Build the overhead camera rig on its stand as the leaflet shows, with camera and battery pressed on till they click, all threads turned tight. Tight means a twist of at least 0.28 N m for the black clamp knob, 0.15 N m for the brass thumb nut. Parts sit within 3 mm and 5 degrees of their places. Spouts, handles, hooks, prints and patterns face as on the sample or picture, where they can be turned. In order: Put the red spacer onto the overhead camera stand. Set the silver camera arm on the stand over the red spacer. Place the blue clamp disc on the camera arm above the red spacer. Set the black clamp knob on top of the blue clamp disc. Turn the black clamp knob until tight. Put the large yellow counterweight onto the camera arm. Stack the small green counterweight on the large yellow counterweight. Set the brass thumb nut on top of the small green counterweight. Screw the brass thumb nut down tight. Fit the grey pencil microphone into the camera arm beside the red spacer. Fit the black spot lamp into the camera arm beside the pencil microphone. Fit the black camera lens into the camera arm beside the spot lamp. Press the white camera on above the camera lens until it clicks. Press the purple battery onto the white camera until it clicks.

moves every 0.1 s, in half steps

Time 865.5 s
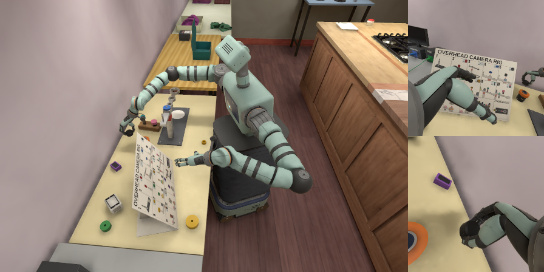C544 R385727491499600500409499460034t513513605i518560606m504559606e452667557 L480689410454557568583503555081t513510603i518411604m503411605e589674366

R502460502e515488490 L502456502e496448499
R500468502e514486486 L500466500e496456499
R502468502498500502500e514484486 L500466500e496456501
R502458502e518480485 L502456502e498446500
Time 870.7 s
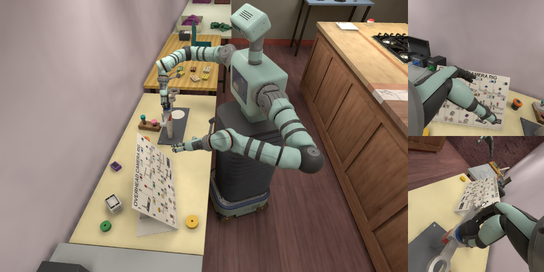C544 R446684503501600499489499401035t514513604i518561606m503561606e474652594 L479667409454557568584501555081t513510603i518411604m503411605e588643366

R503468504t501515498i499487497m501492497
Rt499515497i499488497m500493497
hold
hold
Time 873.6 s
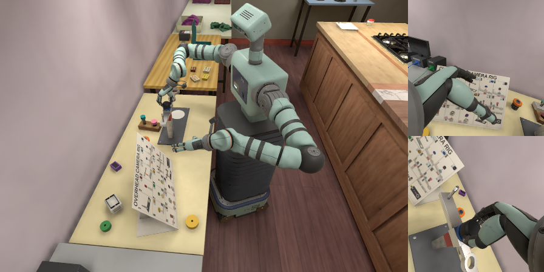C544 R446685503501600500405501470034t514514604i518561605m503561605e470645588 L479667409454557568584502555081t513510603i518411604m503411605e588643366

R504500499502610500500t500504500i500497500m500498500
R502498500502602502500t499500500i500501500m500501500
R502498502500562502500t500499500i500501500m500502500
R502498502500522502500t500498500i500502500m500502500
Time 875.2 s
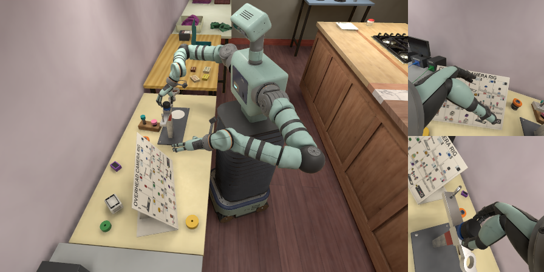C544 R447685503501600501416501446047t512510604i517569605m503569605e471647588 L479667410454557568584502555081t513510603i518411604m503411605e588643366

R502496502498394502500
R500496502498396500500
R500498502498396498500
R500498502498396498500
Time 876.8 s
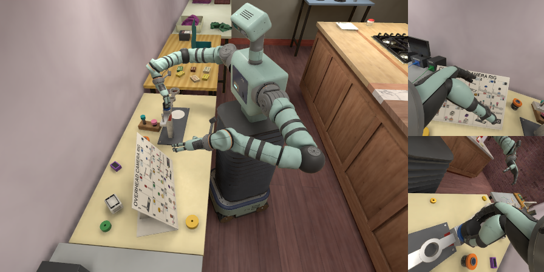C544 R447685504500600501531501405035t512517604i518564606m503565605e470653585 L479667410454557568584502555081t513510603i518411604m503411605e588643366

R502498500498610502500t503516496i499487497m500492498e530492559
R502498500498612502500
R502498500498610500500
R500496500498610500500
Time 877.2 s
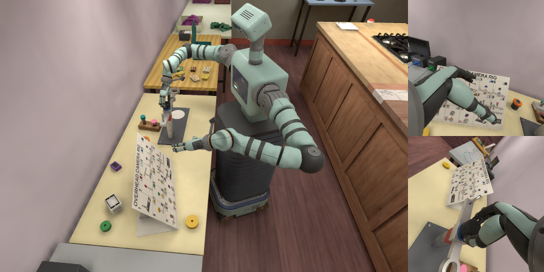C544 R447685503500600501450501413034t513516604i518563605m503563605e475649595 L479667409454557568584502555081t513510603i518411604m503411605e588643366

R500496502498610500500
R500496502500610500500
R500496500500610500500
R500496500500610502500t500508499i500494500m500497500
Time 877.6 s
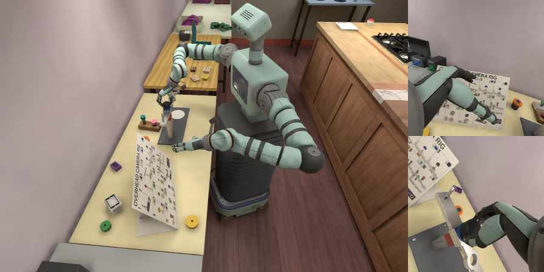C544 R446685503501600500402501479035t513516604i518563605m503563605e469644586 L479667409454557568584502555081t513510603i518411604m503411605e588643366

R500496502500610502500t500501500i500501500m500501500
R500496502502584502500t500499500
R500496502502540502500t500499500i500502500m500502500
Rt501499500i500502500m500502500
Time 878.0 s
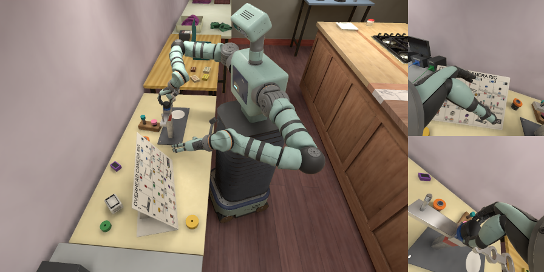C544 R446685503499600500404499528039t513513604i518565605m503565605e464634571 L479667409454557568584502555081t513510603i518411604m503411605e588643366

Rt501498500i500503500m500503500
Rt501497500i500503500m500503500
Rt501497500
R502496500500492500500t500498500
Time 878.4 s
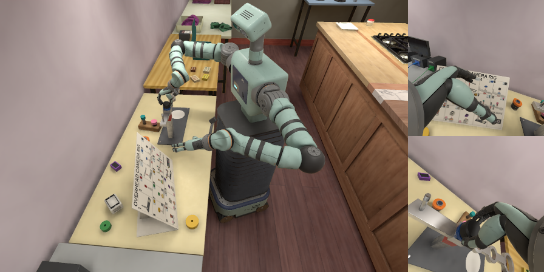C544 R446685503500600500404500527045t514511604i518568605m503568605e464634571 L479667409454557568584502555081t513510603i518411604m503411605e588643366

R504498501500454498500e511546541
R504498503500414498500m501501500
R503498508498394500500t499500500
R503498508498390502500
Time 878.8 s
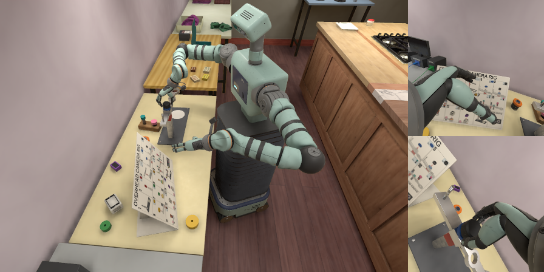C544 R447685503501600501407501464046t513510604i518568605m504569605e468645584 L479667409454557568584502555081t513510603i518411604m503411605e588643366

R503496504498390502500
R502496502498390500500
R500496502498390500500
R500496502498390500500e504520499
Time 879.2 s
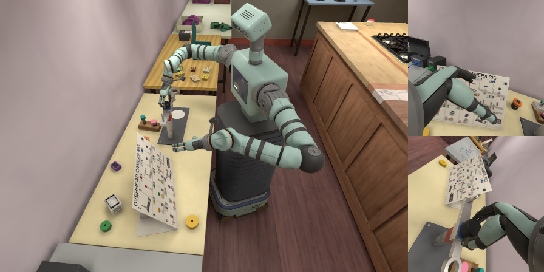C544 R447685504500600501464501407046t513510604i518568605m504569605e475649595 L479667409454557568584502555081t513510603i518411604m503411605e588643366

R500496502498390500500
R500498502498390498500
R500498502498390500500
R502496502500390500500t500503500i500497500m500497500
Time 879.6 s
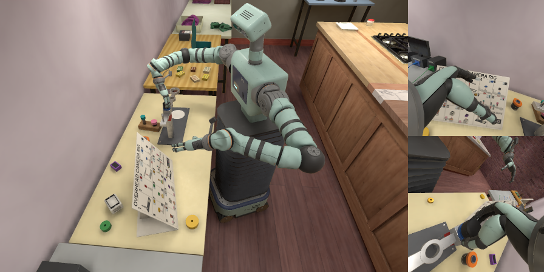C544 R447685504500600500546500411046t513510604i518568605m504569605e471653587 L479667410454557568584502555081t513510603i518411604m503411605e588643366

R502496502500390500500t500505500i500495500m500495500
R502496502500398500500t500505500
R502496502500438502500t500505500i500495500m499500500
R502496502500486502500t500504500i500501500m500502500
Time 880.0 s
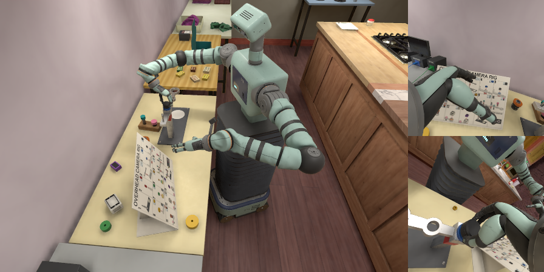C544 R446685504500600499587500451038t513514605i518564606m503566605e465650572 L479667409454557568584502555081t513510603i518411604m503411605e588643366

R504498503502544500500t500503500i500497500m500499500
R504498503502588500500t500509499i500493499m500496500
R503498504500606500500t502515497i499489498m500493499
R502498502498610500500t502516497e536510574
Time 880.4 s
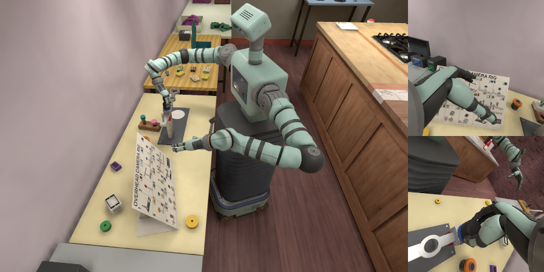C544 R447685504500600501541501409035t512516604i518563605m503565605e469652584 L479667410454557568584502555081t513510603i518411604m503411605e588643366

R502496500498612502500t502516496i499487497m500492498
R500496500500612500500
R500496500498610500500e514474530
R500496500498610502500
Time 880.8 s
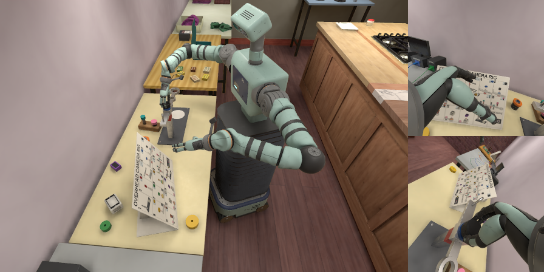C544 R447685503500600501459501409034t513516604i518563605m503564605e475649595 L479667409454557568584502555081t513510603i518411604m503411605e588643366

R500496502498610500500i499488498
R500496502498610500500
R500496502500610502500
R500496502500610502500t500512498i499491498m500495499
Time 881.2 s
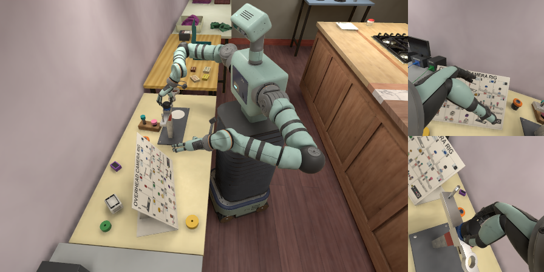C544 R447685503501600500405501469034t513516604i518563605m503564605e470644588 L479667409454557568584502555081t513510603i518411604m503411605e588643366

R498496502500610500500t500504500i500497500m500498500
R499496504500602500500t500499500i500501500m500501500
R501494504500562502500t500499500i500502500m500502500
R501494504500522502500t500499500i500502500m500503500
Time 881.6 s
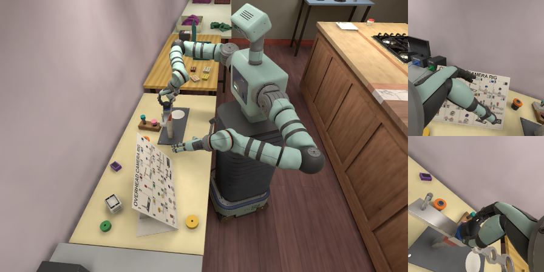C544 R446685503500600500404500527039t513514605i518564606m503565605e464634571 L479667409454557568584502555081t513510603i518411604m503411605e588643366

Rt500499500i500503500m500503500
Rt500497500i500504500m500504500
Rt500497500m500502500
hold
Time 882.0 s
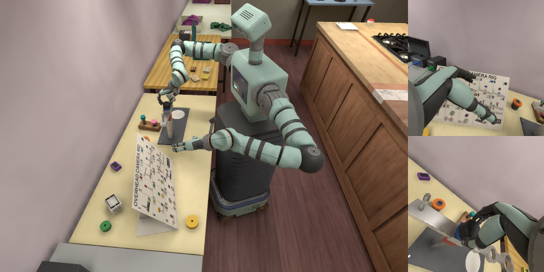C544 R446685503500600500404500528045t513511605i518568606m503568605e463633571 L479667409454557568584502555081t513510603i518411604m503411605e588643366

R502498502500492500500
R504498501500454500500
R504498501500414498500
R503498506498394500500
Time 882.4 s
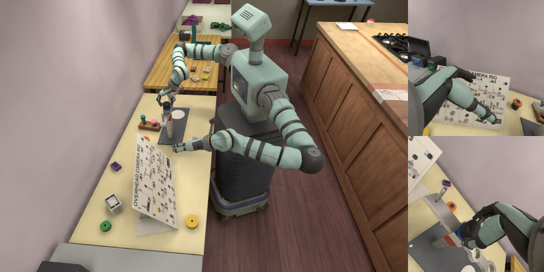C544 R447685503501600501401501484046t513510605i518568605m503568605e466640579 L479667409454557568584502555081t513510603i518411604m503411605e588643366

R503498508498390500500e543552585
R503498506498390500500i499500500
R502498502498390500500
R500496502498390500500
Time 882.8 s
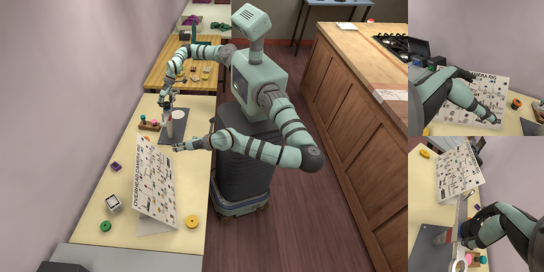C544 R447685504501600502446502416046t513510605i518569605m503568605e474648594 L479667410454557568584502555081t513510603i518411604m503411605e588643366

R500496502498390500500
R500496502496390501500
R500496502498390500500e480528458
R500496502498390500500
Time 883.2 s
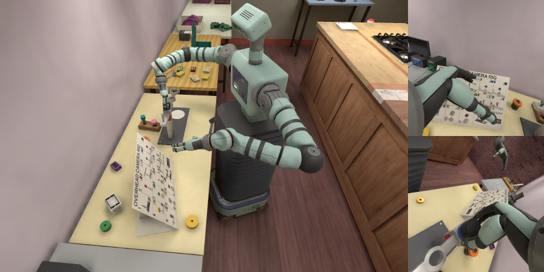C544 R447685504500600500526500403046t513510605i517569605m503568605e473652590 L479667410454557568584502555081t513510603i518411604m503411605e588643366

R502496502500390500500t500503500i500497500m501497500
R502498502500390500500t500505500i500495500m501495500
R500496502500398500500m500495500
R500496502500436502500t499505500i500495500m500495500
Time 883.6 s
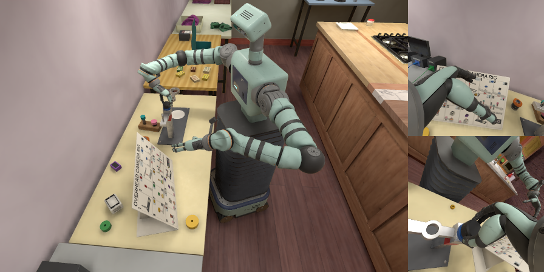C544 R446685504501600499586499449038t513514605i517565606m503565605e466651574 L479667409454557568583502555081t513510603i518411604m503411605e588643366

R502496502502486502500t499504500i500499500m500501500
R503498504502544500500i500497499m500499499
R503498504502588500500t500510498i500493499m500497499
R503498504500606502500t502516497i500490498m500494499
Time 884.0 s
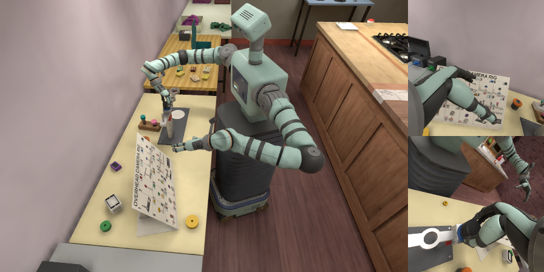C544 R447685504500600501558501419036t512516605i518564605m503564605e468652579 L479667409454557568584502555081t513510603i518411604m503411605e588643366

R502498502500610502500t503516496i500490498m500494499
R502496500498610500500t503516497i499488498m500492499
R502496500498610500500i499488498e527484551
R502496500498610500500
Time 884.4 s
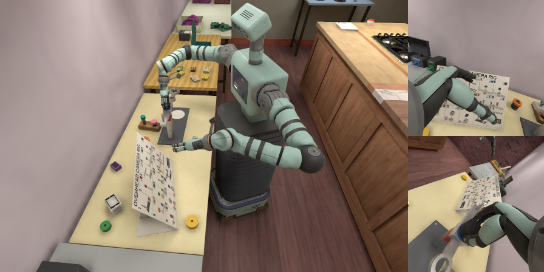C544 R447685503500600501479501402034t513516605i518563605m503563605e474650593 L479667409454557568584502555081t513510603i518411604m503411605e588643366

R500496502498610500500
R500496502500610500500
R500498500500610502500
R500498502500610502500
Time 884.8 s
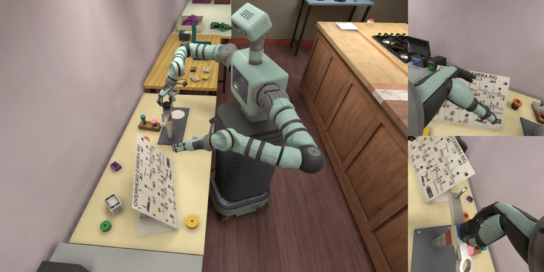C544 R447685503501600500414501450034t514516605i518563605m503563606e472645591 L479667409454557568584502555081t513510603i518411604m503411605e588643366

R500496502500610502500t501512498i500491499m500495499
R500496502500610502500t500504500i500497500m500498500
R498496502500602502500t499500500i500501500m500501500
R500496502502562502500t500499500i500502500m500502500
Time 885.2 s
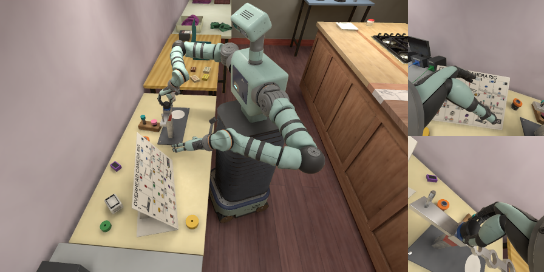C544 R446685503500600500403500523037t513514605i518564606m503564606e464636574 L479667409454557568584502555081t513510603i518411604m503411605e588643366

R501496504502522502500t500499500i500503500m500503500
Rt501499500i500503500m500503500
Rt501495500i500505500m500505500
Ri500503500m500503500
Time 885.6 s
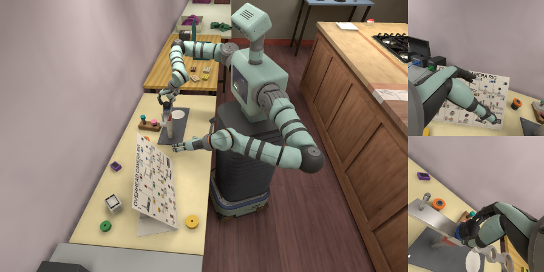C544 R446685503500600500404500528044t514511605i518568606m503568606e464634571 L479667410454557568584502555081t513510603i518411604m503411605e588643366

Rt499496500
R502498500500474500500t499499500
R504498501500430498500
R505498505500402498500
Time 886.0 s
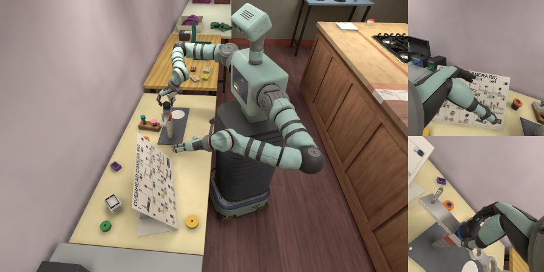C544 R446685503501600501400501494047t513509605i518569606m503569606e465639577 L479667409454557568584501555081t513510603i518411604m503411605e588643366

R503496508498392500500
R503496506498390502500
R502498502498390502500e536528558
R502498502498390500500
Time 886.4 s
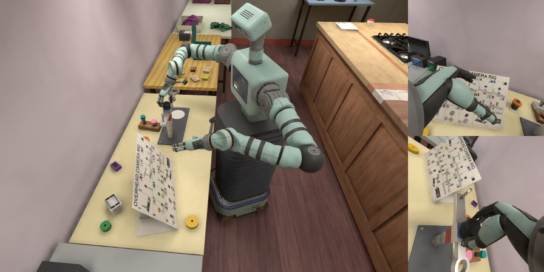C544 R447686504500600502438501422047t513509605i518569606m503569606e473647593 L479667410454557568584502555081t513510603i518411604m503411605e588643366

R502496502498390498500
R500496502498390498500
R500496502498392498500e483526466
R500496502498390500500
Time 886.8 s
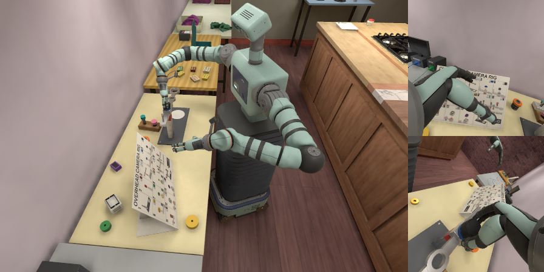C544 R447685504500600501516501401047t513509605i518569606m503569606e473651592 L479667409454557568584502555081t513510603i518411604m503411605e588643366

R500498502498390500500
R502496502500390500500t500504500i500495500m500494500
R502496502500390500500
R500496500500416502500i500495500m500494500
